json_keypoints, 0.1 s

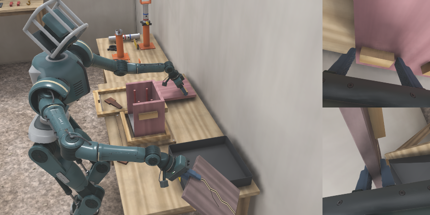R 684 -470 237, 81 5 -59, -59 16 -79, 18. L 639 505 59, 47 15 -87, -31 95 0, 83. Base. Camera 605 -1467 1241, -5 83 -56, 100 5 0
{"right": {"points": [586.8, -476.2, 307.9, 694.7, -472.7, 252.2, 672.4, -466.7, 222.2]}, "left": {"points": [583.5, 487.2, 163.2, 623.7, 553.9, 58.6, 655.2, 456.3, 58.7]}, "base": [0.0, 0.0, 0.000]}

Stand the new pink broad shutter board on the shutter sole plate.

{"right": {"points": [585.3, -476.0, 308.9, 689.0, -471.4, 247.9, 677.5, -468.3, 231.9]}, "left": {"points": [584.3, 487.6, 161.1, 624.9, 554.5, 56.6, 656.4, 456.8, 56.8]}, "base": [-0.2, -0.1, 0.000]}
